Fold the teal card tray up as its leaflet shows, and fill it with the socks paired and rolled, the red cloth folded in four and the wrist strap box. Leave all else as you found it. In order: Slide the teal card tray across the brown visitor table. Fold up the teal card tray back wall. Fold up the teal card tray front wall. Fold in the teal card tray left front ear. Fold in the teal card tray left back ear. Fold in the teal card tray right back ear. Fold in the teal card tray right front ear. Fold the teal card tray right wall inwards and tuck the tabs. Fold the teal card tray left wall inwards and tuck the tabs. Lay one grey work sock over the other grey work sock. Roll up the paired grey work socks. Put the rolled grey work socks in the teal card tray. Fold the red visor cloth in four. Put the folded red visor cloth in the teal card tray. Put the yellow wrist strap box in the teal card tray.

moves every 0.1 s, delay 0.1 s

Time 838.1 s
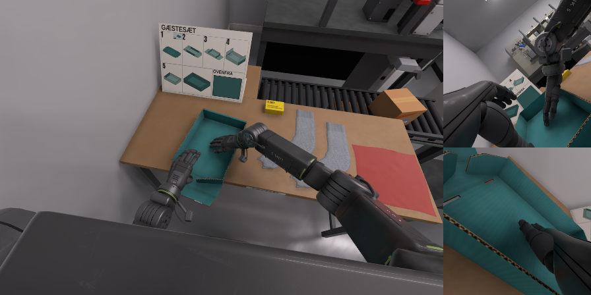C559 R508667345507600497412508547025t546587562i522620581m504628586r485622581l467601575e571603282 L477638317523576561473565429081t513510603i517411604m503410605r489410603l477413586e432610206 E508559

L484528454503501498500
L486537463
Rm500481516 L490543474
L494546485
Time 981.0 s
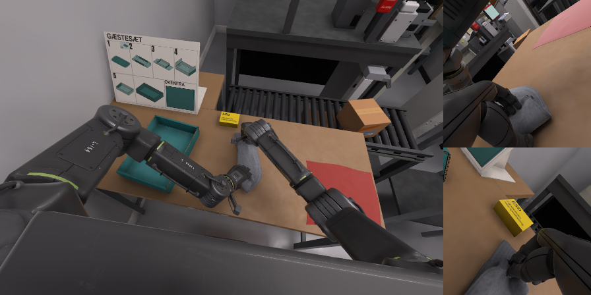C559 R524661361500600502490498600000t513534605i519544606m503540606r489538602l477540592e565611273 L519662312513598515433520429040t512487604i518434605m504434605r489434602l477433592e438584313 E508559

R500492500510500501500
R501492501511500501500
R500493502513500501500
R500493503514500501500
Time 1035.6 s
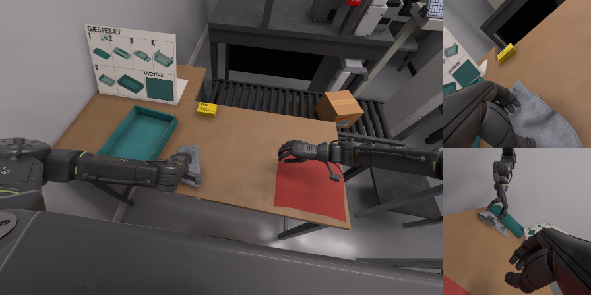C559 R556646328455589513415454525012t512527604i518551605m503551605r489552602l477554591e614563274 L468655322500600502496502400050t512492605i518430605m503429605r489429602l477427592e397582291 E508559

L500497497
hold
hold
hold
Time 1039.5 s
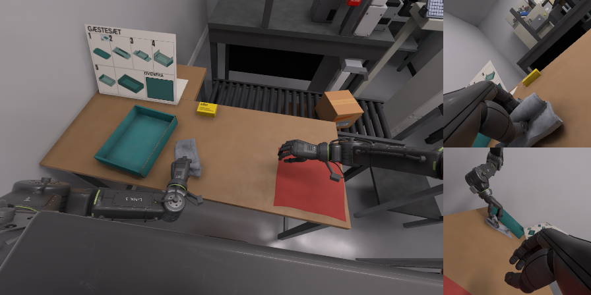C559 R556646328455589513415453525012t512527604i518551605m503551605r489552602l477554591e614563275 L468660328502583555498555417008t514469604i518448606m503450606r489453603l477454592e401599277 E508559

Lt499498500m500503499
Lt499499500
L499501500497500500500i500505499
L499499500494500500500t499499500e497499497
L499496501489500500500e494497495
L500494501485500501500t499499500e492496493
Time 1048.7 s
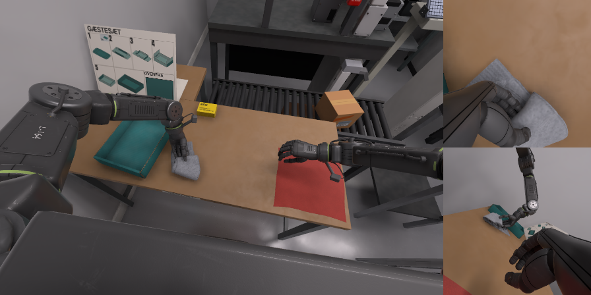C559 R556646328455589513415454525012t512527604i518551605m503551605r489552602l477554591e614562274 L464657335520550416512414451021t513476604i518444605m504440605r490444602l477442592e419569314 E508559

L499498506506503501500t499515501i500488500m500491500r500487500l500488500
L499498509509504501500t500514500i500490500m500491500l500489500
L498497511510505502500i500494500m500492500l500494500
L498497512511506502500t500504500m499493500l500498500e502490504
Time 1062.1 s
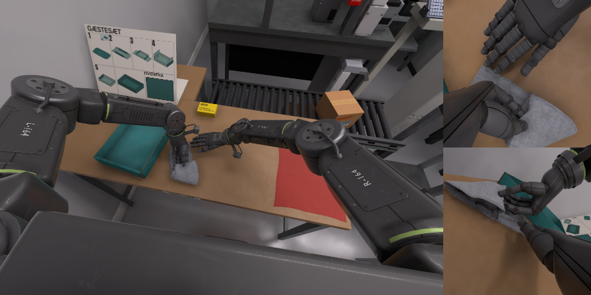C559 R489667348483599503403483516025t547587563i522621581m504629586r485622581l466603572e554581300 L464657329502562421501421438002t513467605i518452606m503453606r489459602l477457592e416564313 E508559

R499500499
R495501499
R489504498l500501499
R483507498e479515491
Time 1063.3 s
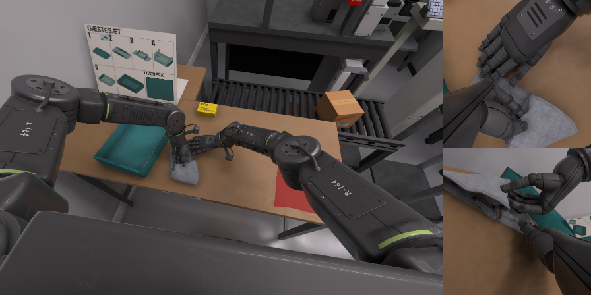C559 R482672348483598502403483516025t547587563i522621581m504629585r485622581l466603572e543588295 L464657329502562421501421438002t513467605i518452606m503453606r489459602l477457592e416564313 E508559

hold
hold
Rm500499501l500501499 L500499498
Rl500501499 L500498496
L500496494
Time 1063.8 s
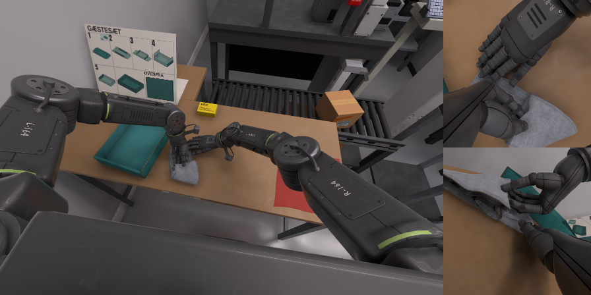C559 R482672348483598503403483516026t547587563i522621581m504630585r485622581l467603572e543589295 L464657329502562421501421438002t513467605i518452606m503453606r489459602l477457592e416564313 E508559

Rl500501498 L499495493
Rm500498502 L499495492
L498495492499500500500
Rl500501499 L499497491
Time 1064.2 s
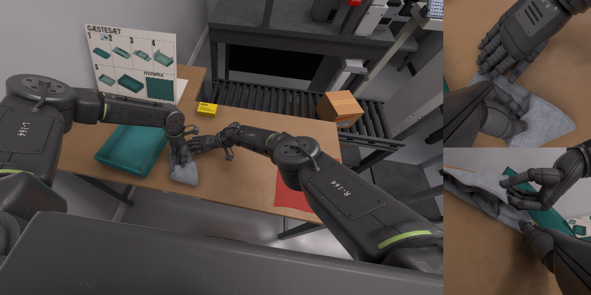C559 R482672348483598503403483516026t547587563i522621581m504629585r485622581l467603572e543589295 L463656328502562421501421438002t513467605i518452606m503453606r489459602l477457592e414563313 E508559

Rl500501499 L498499491498500500500
L498501490498500500500
Rl499501498 L498502490498500500500
Rm500498502 L499502492498500500500
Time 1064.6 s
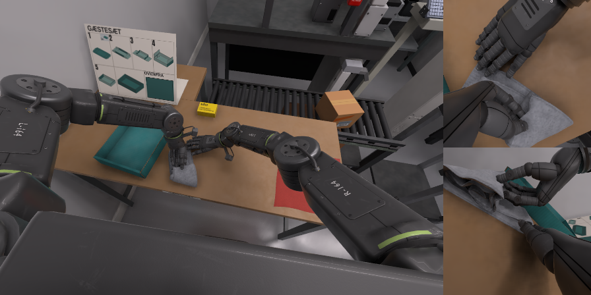C559 R482672348483598503403482516025t547587563i522621581m504629585r485622581l467604571e543589295 L463656325502561420501420439002t513467605i518452606m503453606r489459602l477457592e413563312 E508559

L499501494
Rl500501499 L500500496
Rl500501499
Rm500498503
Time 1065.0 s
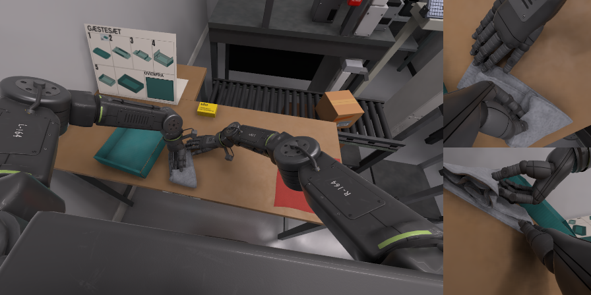C559 R482672348483598503403482516025t547587563i522621581m504629585r485622581l466603572e543589295 L462657323502559419501419441002t513467605i518452606m503453606r489459602l477457592e412564312 E508559

Rl500501498
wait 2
Rl500501499
Rl500501499
L502499499
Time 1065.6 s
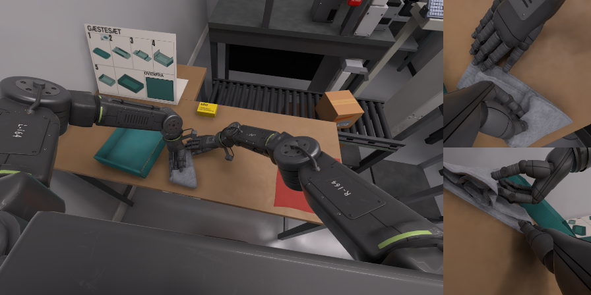C559 R482672348483598503403482516025t547587563i522621581m504629586r485622581l467603572e543589295 L462657323502559419501419441002t513467605i518452606m503453606r489459602l477457592e412564312 E508559

Rl500501498
hold
hold
Rl500501499
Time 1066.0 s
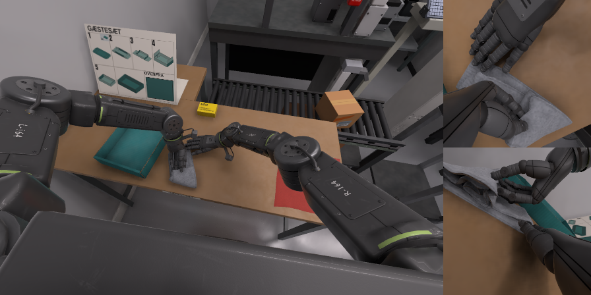C559 R482672348482598503403482516025t547587563i522621581m504629586r485622581l467603572e543589295 L462657323502559419501419441002t513467605i518452606m503453606r489459602l477457592e412564312 E508559

Rl499501499
hold
Rl499501498 L501500499499500500500
Rl500501499 L501502500496500500500
L501503500493500500500
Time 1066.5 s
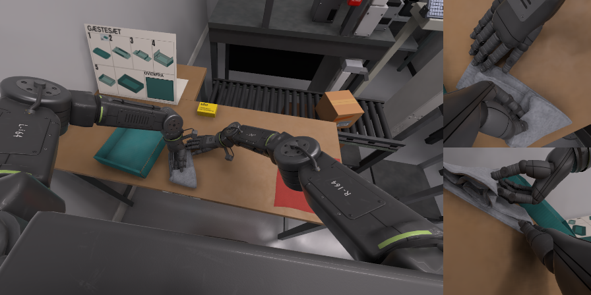C559 R482672348483598503403482516025t547587563i522621581m504629586r485622581l466604571e543589295 L462657323502559419501419441002t513467605i518452606m503453606r489459602l477457592e412564312 E508559

L500505501491500500500
L500505501490500500500
L501504501492500500500
Lm500501500
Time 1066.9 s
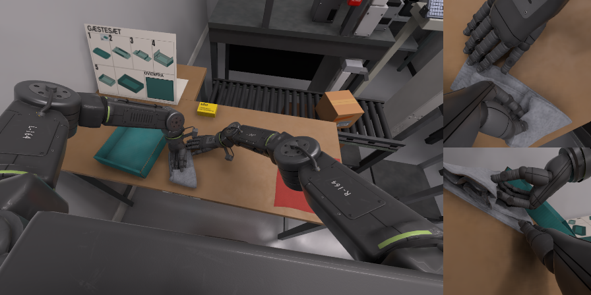C559 R482672348483598503403482516025t547587563i522621581m504629586r485622581l466604570e543589295 L462658324502551414501414449002t513467605i518452606m503453606r489459602l477457592e415566313 E508559

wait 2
L500499499i500501499
hold
Rm500497502
Li500501500
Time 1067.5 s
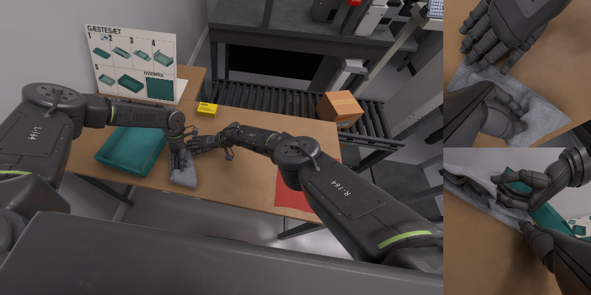C559 R482672348483598503403482516025t547587563i522621581m504629586r485622581l466604570e543589295 L462658324502548413501412452002t513467605i518453605m503453606r489459602l477457592e417568313 E508559

L501499499501500500500t500502500i500498501m500498500r500496500l499496500
L501498499502500500500t500508500i500493501m500493500r500488501l499489501
L501498499503500500500t500511500i500490500m500490500r500485500l500486500
Rm500497503 L501498499504500500500
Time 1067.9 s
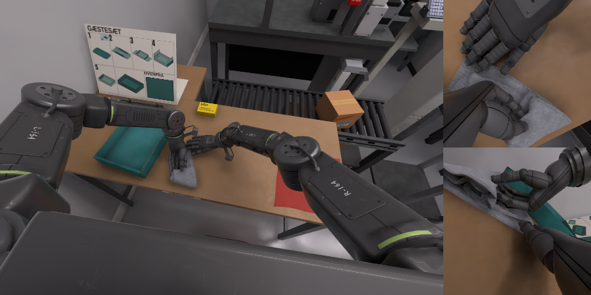C559 R482672348483598503403482516025t547587563i522621581m504628585r485622581l466604570e543589295 L462658324502549413501413451006t513470605i518451606m503451606r489455602l476453592e417568313 E508559

L501498499i500493500m500494500r500493499
Rm499497504 L501498499504500500500i500495500l501496499
L501497499m500497500
L500497500503500500500
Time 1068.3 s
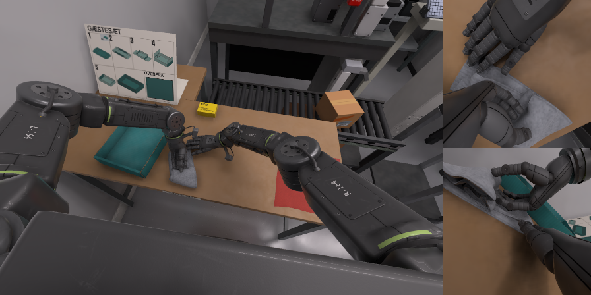C559 R482672348483598503403482516025t547587563i522621581m504628585r485622581l466604570e543589295 L462658324502552414501414448022t513478605i518443605m503443605r489443602l476443592e415567313 E508559

Rm500498503 L500498503503500500500l500499500e501494502
L499498506503500500500e503496503
Rm500498502 L499499509503500501500m500501500
L499498511i500501500
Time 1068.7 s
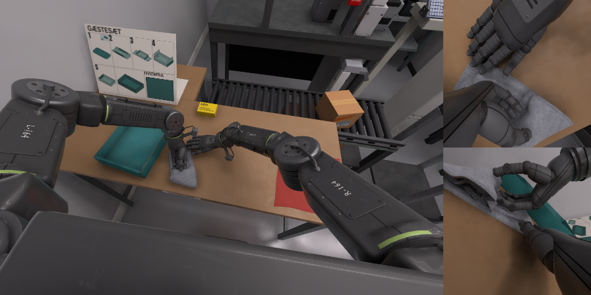C559 R482672348482598503403482516025t547587563i522621581m504629586r485622581l466604570e543589295 L462657325502555416501416445025t513479605i518441605m503441605r489442602l477440591e415565313 E508559

L500499511502500500500
L500498511503500500500i500502500
L499496509505500500500
L499493508506500500500
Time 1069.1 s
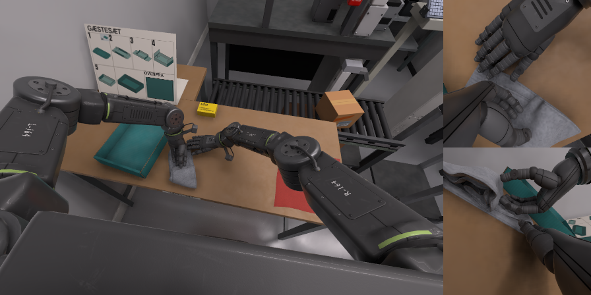C559 R482672348483598503403482516025t547587563i522621581m504629585r485622581l466604570e543589295 L462657328502557418501418444024t513479605i518442605m503442605r489442602l477440591e416565313 E508559

L499491507508500500500
L499490506509500500500
L499487504511500501500
L500485502513500501500
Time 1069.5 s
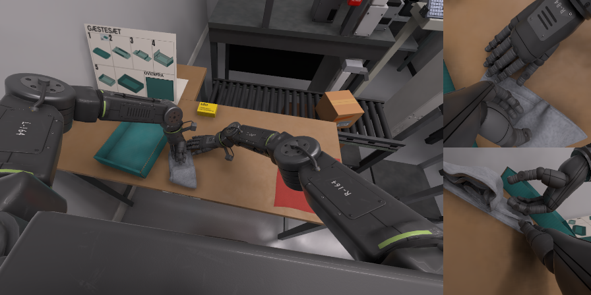C559 R482672348483598503403482516025t547587563i522621581m504629585r485622581l466604570e543589295 L461656331502561421501421439024t513479605i518443605m503442605r489442602l477440591e414563313 E508559

L500483500515500501500
L501483499515500500500
L501487499511500500500
Rm499498503
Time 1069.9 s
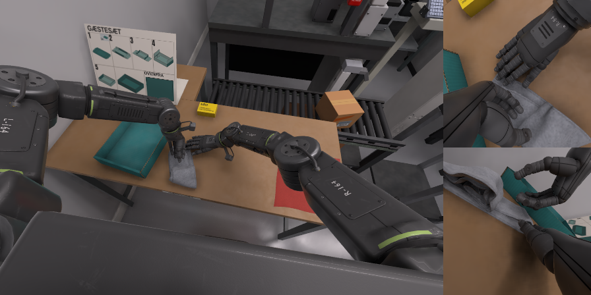C559 R482672348483598503403482516025t547587563i522621581m504629585r485622581l466604570e543589295 L461651332501573432502432427024t513479605i518443605m503442605r489442602l477440591e410557312 E508559

L501496499
hold
hold
Rm500498502
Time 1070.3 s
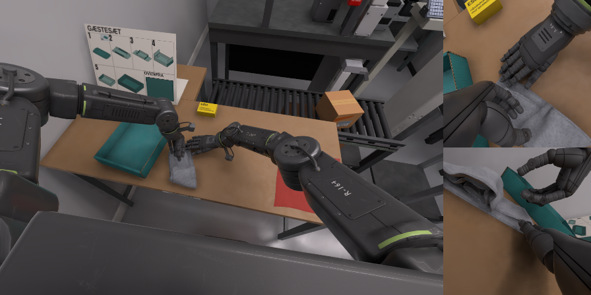C559 R482672348483598503403482516025t547587563i522621581m503629586r485622581l466604570e543589295 L461650333502577436502436423024t513479605i518443605m503442605r489442602l477440591e408556311 E508559

hold
R502498498 L500499497502500500500t500505500i500495500m500495500r500495500l500495500
R505496498 L501497493505501500500t500511500i500489500m500489500r500489500l500491500
R511491497 L501495488510501500500t500512500i500488500m500488500r500488500l500490500e488499492
R518487496e534489509 L502493483516501501500e483500488
R527483493500499500500e545487509 L502492479520501501500i500496500
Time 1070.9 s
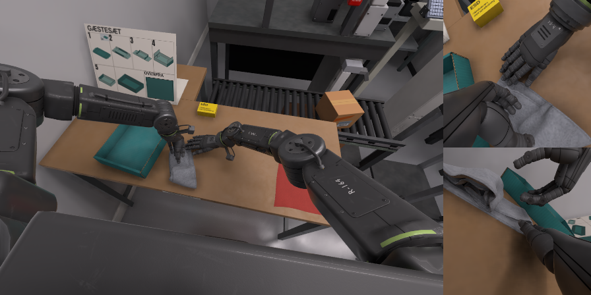C559 R484671348483598503403483516025t547587563i522621581m503628587r485622581l466604570e545588296 L461649331501580440501440420044t513489605i518432605m503432605r489431602l477431592e407555310 E508559

R536483490500498501500m500501499e553487506 L503492476522502500500l500498500
R543483487501497502500e555486504 L503493475523502500500t500501500
R547485485500497503500m500501498 L504496474523502499500l500498500
R547487482500496503500m500501499 L503500474524502499500
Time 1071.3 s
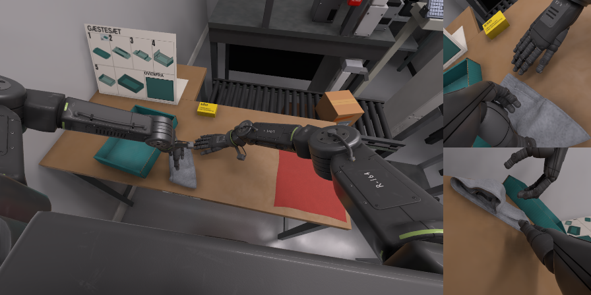C559 R494666346482598503403482514025t547587563i522621581m503628587r485622581l466604570e560583299 L461647325499592460500460408049t513492605i518430605m503430605r489429602l477428592e401556306 E508559

R546489477500496503500 L503504474524503499500
R543491471500496503500 L503508474524502499500
R539494465500496504500 L503510473524503499500
R533496464 L503511475522502499500
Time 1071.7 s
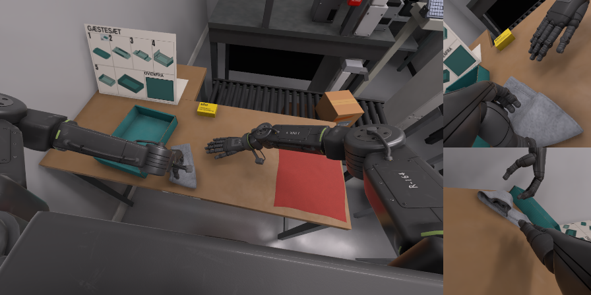C559 R507663339479598503403479511025t547587563i522621581m503629586r485622581l466604570e577579297 L462649318499599483498483401050t513492605i518430605m503430605r489429602l477427592e397561301 E508559

R526497468499497503500 L503509479518502499500e499530488
R518498476 L503506485513501498500e499523489
L502504491
hold
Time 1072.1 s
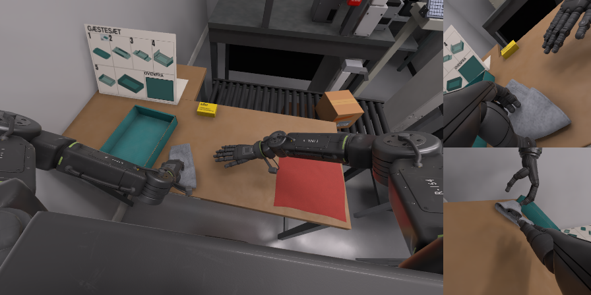C559 R514662330476597502403476508025t547587563i522621581m503629586r485622581l466604570e589578292 L462652313500600502496502400050t513492605i518430605m503430605r489429602l477427592e397570298 E508559

L500501498
hold
hold
L500502499501500500500t500498500i500502500m500502500r500502500l500502500
L500505499503499500500t500494500i500503500e501510496
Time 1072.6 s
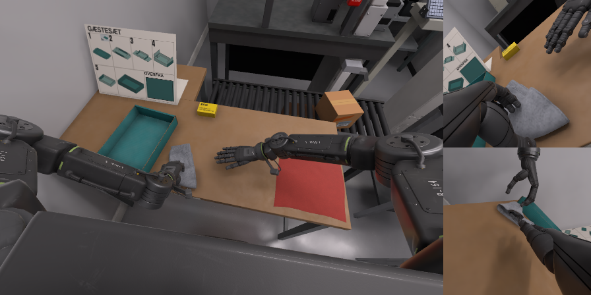C559 R515663329476597502403476508025t547587563i522621581m503629586r485622581l466604570e590578291 L463653313501600504496504400050t513492605i518430605m503430605r489429602l477427592e396572297 E508559

L501510499506498500500t500499500i500502500r500501500e501516494
L501513499508498500500t500494500i500504500m500502500e504521493
L501516499508498500500t500502500i500499500m500500499e505522492
L501516499508498500500i500499500m500499500e505521492
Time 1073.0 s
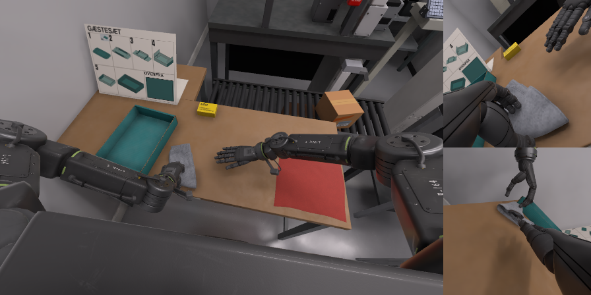C559 R515662329476597502403476508025t547587563i522621581m503629586r485622581l466604570e590578291 L463654313500600507497507400044t513489605i518432605m503431605r489431602l477429592e397575296 E508559

L501514499507498500500m500499500e504519492
L500512498506499500500e503516492
L500510499e502513492
L500509499503500500500e501511492
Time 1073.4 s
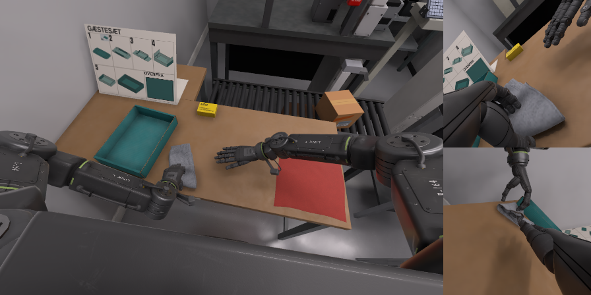C559 R515662329476597502403476508025t547587563i522621581m503629586r485622581l466604570e590578291 L463659313500599515499515401046t513490605i518432605m503431605r489431602l477429592e398581293 E508559

L501507499502500500500e500510492
L500505498502500500500e499508492
L500504499
R500500499
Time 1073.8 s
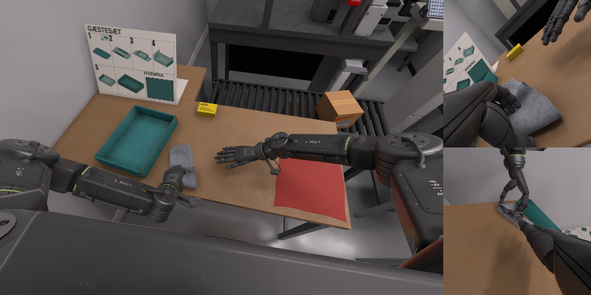C559 R515662330476597502403476508025t547587563i522621581m503629586r485622581l466604570e590578291 L463661313500598518499518402046t513490605i518431605m503431605r489431602l477429592e398584291 E508559

hold
hold
Lm501500501
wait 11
L500502500503500500500t500498500i500502500m500502500r500502500l500503500e499507492
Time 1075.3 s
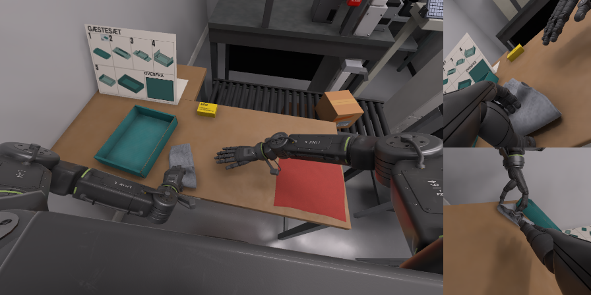C559 R515663330476597502403476508025t547587563i522621581m503629586r485622581l466604570e590578291 L463662313500598520499520402046t513490605i518431605m504431605r489431602l477429592e398585290 E508559

L501502502507500500500t500495500i500505500m500505500r500505500l500506500e497515482
L500502504511500500500i500505500e496520475
L500502505513500500500t500496499i500505500m500505500r500505500l500506500e496520474
L499502505514500500500t500496499i500505500m500505500r500505500l500506500e498520474
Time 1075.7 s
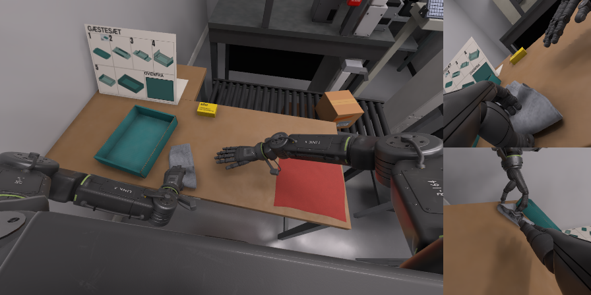C559 R515663329476597502403476508025t547587563i522621581m503629586r485622581l466604570e590578291 L463662314500596527499527404038t513486605i518436605m503436605r489435602l477435592e397588286 E508559

L499503505515500500500t500496500i500505500m500504500r500505500l500506500e499519475
L500503504515500500500i500504500m500504500r500505500l500505500e501519475
L500503503515500500500t500497500i500504500m500504500r500505500l500505500e502518475
L500504502515500500500t500497500i500504500m500504500r500505500l500505500e503518476
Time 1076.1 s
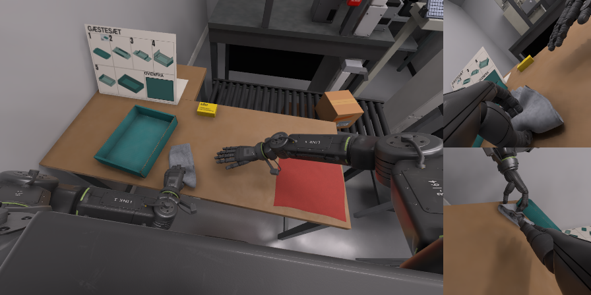C559 R515663330476597502403476508025t547587563i522621581m503629586r485622581l466604570e590578292 L463662316500591541499541409027t513481604i518441605m503441605r489440602l477442592e396594279 E508559

L499504502515500500500t500497500i500504500m500504500r500505500l500505500e504517477
L499504501515500500500i500504500m500504500r500505500l500505500e505517478
L499503501515500500500t499499501i500505500m500504501r500505500l500505500e506516478
L500503500515500500500t499499501i500505500m500504500r500505500l500503500e507516478
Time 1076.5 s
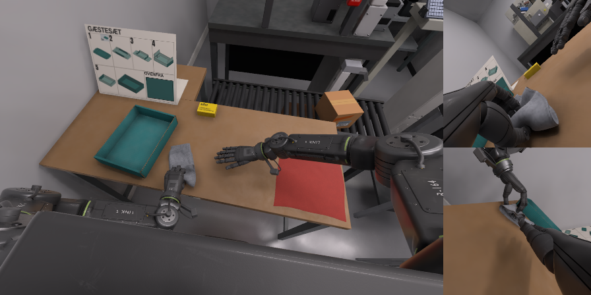C559 R515663330476597502403476508025t547587563i522621581m503629586r485622581l466604570e590578292 L463662318500584554499554416018t513476604i518445605m503445605r489446602l477448592e397599272 E508559

L500504500515500500500t499499501i500506500m500505500r500506500e508515479
L500504500515500500500t499498501i500507500m500506500e509515479
L500504500514500500500e509515480
L499504500511500500500t501486496i499512496m500505498r501506499l500504500e507511485
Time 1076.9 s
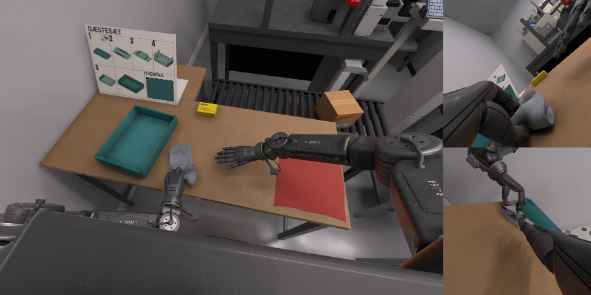C559 R515663330476597502403476508025t547587563i522621581m503629586r485622581l466604570e590578292 L463662318500576565499565424013t513473604i518447606m503448606r489450603l477450592e399603266 E508559

Lt503471486i499521491m501511494r501507499l500505500
Lt504466482i499524489m501513494l500505500
Lt503469484i498521491m501511495r501507497
Lt502471485i496520491r501507497
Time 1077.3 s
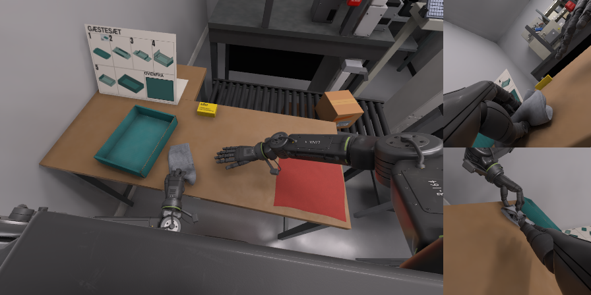C559 R515663330476597502403476508025t547587563i522621581m503629586r485622581l466604570e590578292 L463662318500570572499572430007t515470604i519449606m504451605r489452604l476455592e401606262 E508559

Lt501474487i498520492m500509496l500501500
Lt500477490i497518493m500508497r500505498
Lt499480492i494515495l500501500
Lt499482494i494513496m500507498r500504498l500502500
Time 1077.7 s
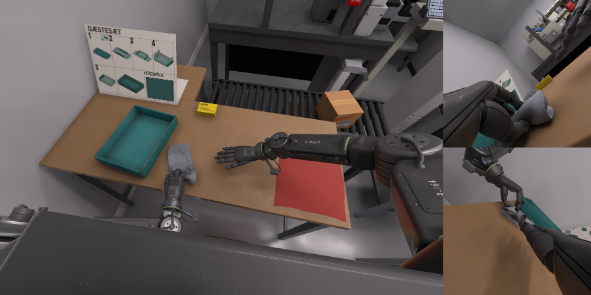C559 R515663330476597502403476508025t547587563i522621581m503629586r485622581l466604570e590578292 L463662318500570572499572430007t515470604i521450606m503451606r489453603l476456592e401606262 E508559

Lt499487496i498512496m501506498
Lt499490497i499511496r501503499
Lt499492498i499510497m501505498
Lt499494499i499508498m500505499
hold
Lt498495499m500504499r500503499
Ll501501500
Lt498496499
Li499508498
L500502501499500500500t498497499m501505498l500501500
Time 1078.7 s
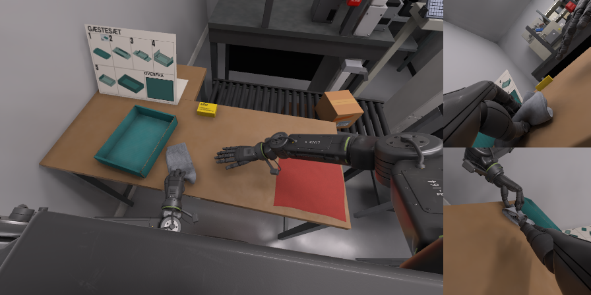C559 R515663330476597502403476508025t547587563i522621581m503629586r485622581l466604570e590578292 L463662318500569572499572431008t515471605i519449607m503451607r489453603l477459592e401606262 E508559

L500501501497501500500
L500501501494501500500e495497496
L501500502490502500500e492495493
L501499502487503501500e490494490
L501498502485504501500i499507498m500504499
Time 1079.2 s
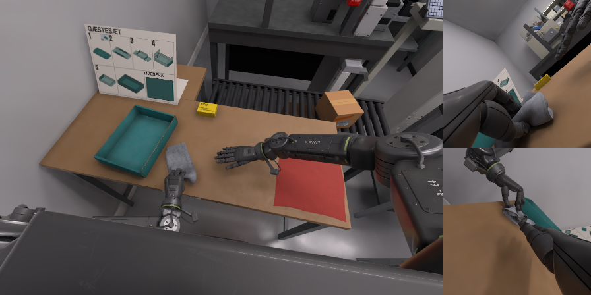C559 R515663330476597502403476508025t547587563i522621581m503629586r485622581l466604570e590578292 L463662318501573569499569428008t514472605i519450607m503451606r489453603l477459592e400605261 E508559

L501497502485504501500
L501497502485505500500
L502497502485506500500
L502497501486508501500
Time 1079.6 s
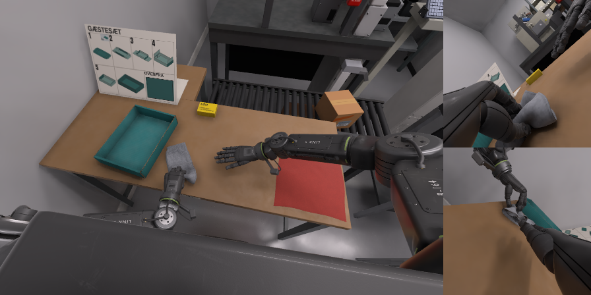C559 R515662330476597502403476508025t547587563i522621581m503629586r485622581l466604570e590578292 L463661319502582557495557418009t514473606i518451607m503452606r489454603l477459592e396602260 E508559

L504497500488511501500
L504497499491513501500
L505497498493514501500
L505498498494515501500
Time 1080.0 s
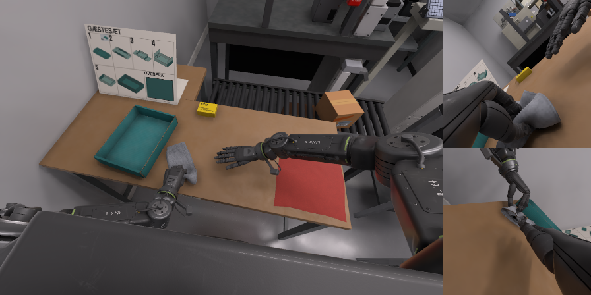C559 R515662330476597502403476508025t547587563i522621581m503629586r485622581l466604570e590578291 L464660319506589546487546412009t514474606i518452607m503453606r489455603l477459592e393598262 E508559

L505497498495515501500
L505498498495516501500
L505497498496515501500
L504498498496513501500
